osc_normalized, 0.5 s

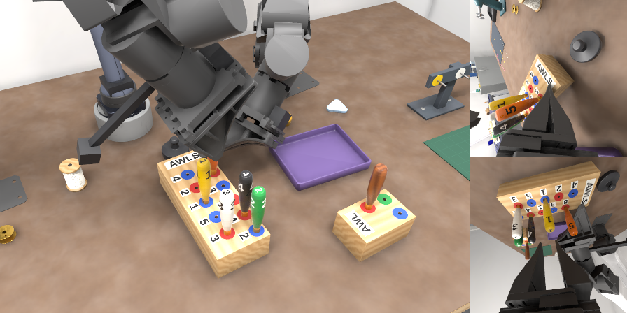R 289 18 153, 1 58 -81, -100 4 2, 25. L 194 60 55, 19 -71 -68, -25 63 -73, 0. Camera 632 -168 504, -61 40 -69, 54 84 0

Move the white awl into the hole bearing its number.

[0.330, -0.033, 0.028, -0.013, -0.018, -0.025, 0.34, 0.000, 0.000, 0.000, 0.000, 0.000, 0.000, 1.00]
